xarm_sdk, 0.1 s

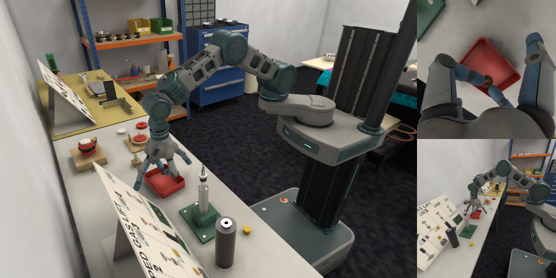R 669 -81 824, 0 0 -100, 21 -98 0, 16, tips 0 -17 127, 105 0 152, 0 18 127, -106 0 152. Base. Camera 851 593 1403, -40 -75 -54, -88 47 0
arm.set_servo_cartesian([668.6, -81.1, 824.4, 179.8, -0.2, 12.1])
arm.set_gripper_position(85)
arm.move_thumb(0.0, -17.2, 127.2)
arm.move_index(105.5, 0.0, 151.6)
arm.move_middle(0.0, 17.9, 127.4)
arm.move_ring(-105.7, 0.0, 151.6)
base.move(0.0, 0.0, 0.0)

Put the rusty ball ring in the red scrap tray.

arm.set_servo_cartesian([670.0, -82.3, 810.4, 179.8, -0.2, 12.1])
arm.set_gripper_position(68)
arm.move_thumb(0.0, -15.6, 126.1)
arm.move_index(110.0, 0.0, 148.9)
arm.move_middle(0.0, 15.4, 125.5)
arm.move_ring(-110.3, 0.0, 149.3)
base.move(0.1, 0.0, 0.0)
